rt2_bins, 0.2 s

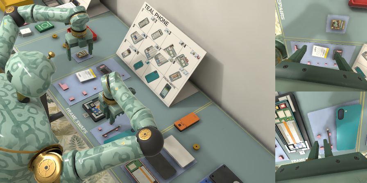R 472 -96 53, 0 1 -100, 0 -100 -1, 17. L 545 250 103, 0 -1 -100, 99 -15 0, 91. Base. Camera -48 -757 1145, 48 48 -74, 78 -62 10

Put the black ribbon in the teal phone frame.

0 121 112 121 128 128 128 216 128 128 128 128 128 128 43 128 128 128
